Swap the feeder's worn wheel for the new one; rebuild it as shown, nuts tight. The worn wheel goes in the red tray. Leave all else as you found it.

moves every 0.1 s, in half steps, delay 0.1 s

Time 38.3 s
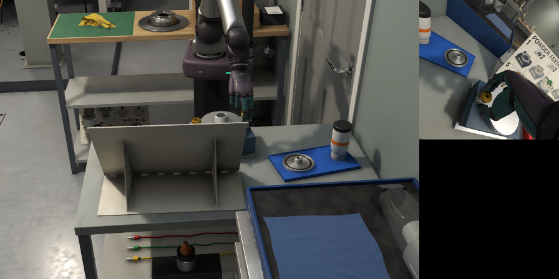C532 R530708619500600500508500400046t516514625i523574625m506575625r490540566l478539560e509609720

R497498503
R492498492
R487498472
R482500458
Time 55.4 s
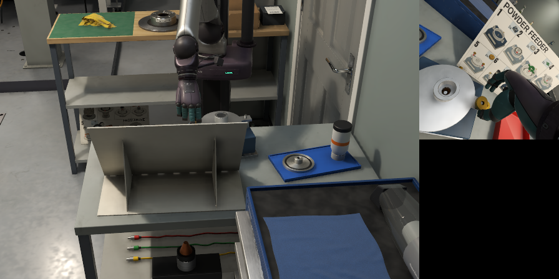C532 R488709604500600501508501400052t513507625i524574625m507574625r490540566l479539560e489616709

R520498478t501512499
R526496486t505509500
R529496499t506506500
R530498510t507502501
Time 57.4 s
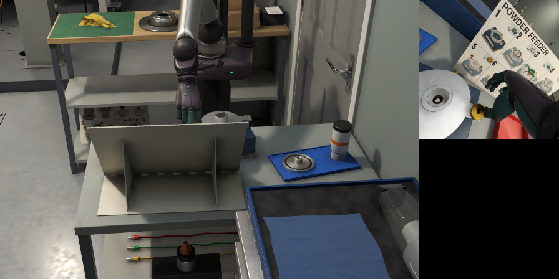C532 R489708600500600500508500400040t506519623i524574625m507574625r490540566l479539560e489618707

R528500520t510501501
R519502530t509496502
R506502533t507492502
R493502533t504490502
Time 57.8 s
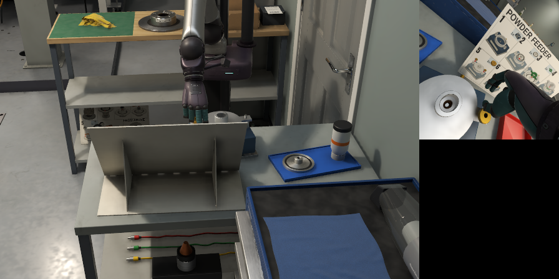C532 R494708601500600500509500400029t515530623i524574625m507574625r490540566l479539560e492617708

R480502528t501488502
R470500519t498487502
R465500507t494489501
R464500497t491492500
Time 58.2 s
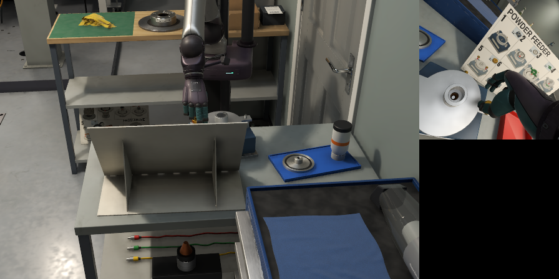C532 R493708606500600500508500400037t524521625i524574625m507574625r490540566l479539560e491615711

R467500485t489496500
R476498475t488503499
R489496470t490509499
R504496470t494514499
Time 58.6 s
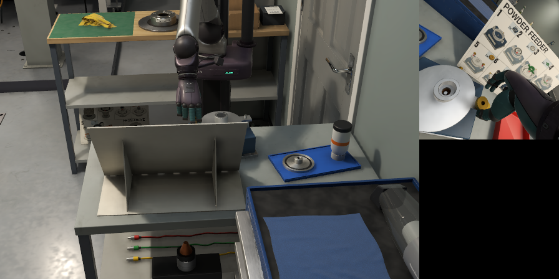C532 R488709604500600501508501400053t516506625i524574625m507574625r490540566l479539560e489616710

R519496476t499515499
R528498487t503512499
R532498498t506508500
R530498510t508503501
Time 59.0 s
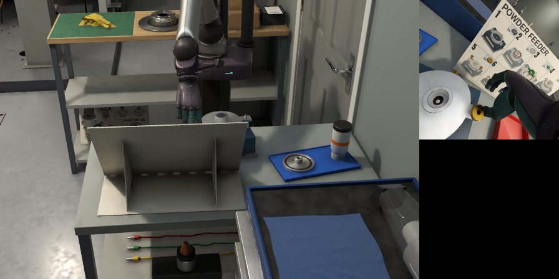C532 R489708600500600500508500400038t507520623i524574625m507574625r490540566l479539560e489618707

R525498521t510499501
R519500530t509495502
R506500533t507492502
R491502533t504490502
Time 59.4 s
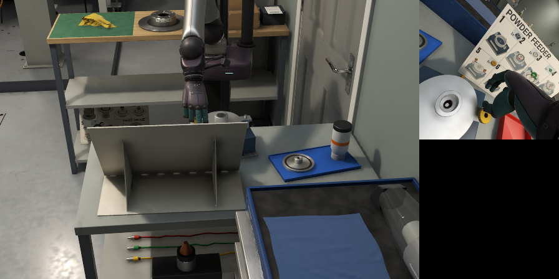C532 R494708601500600500509500400030t515529623i524574625m507574625r490540566l479539560e492616708

R478502527t501488501
R468500519t497488501
R465500507t494490501
R464498497t491494500
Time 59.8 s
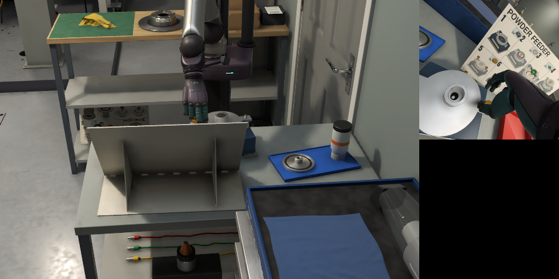C532 R493708606500600500508500400039t524520624i524574625m507574625r490540566l479539560e491615711

R469498484t489499500
R477498475t489505499
R489498470t491510499
R504498470t496514499
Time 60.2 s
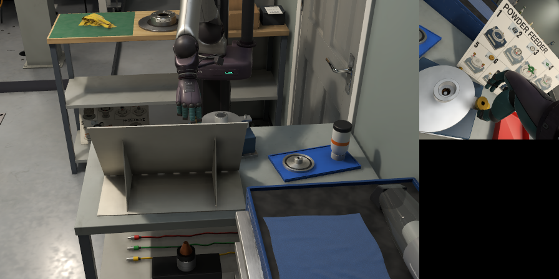C532 R488708604500600501508501400053t515506625i524574625m506574625r490540566l479539560e489616710

R519496476t501515500
R528496487t504512500
R532496498t507509500
R532498511t509505500
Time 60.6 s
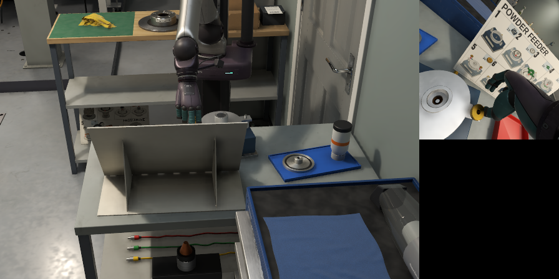C532 R489708600500600500508500400038t506520624i524574625m506574625r490540566l479539560e489618707

R525500521t510500501
R517502529t509496501
R504502532t507492502
R491502535t504489502
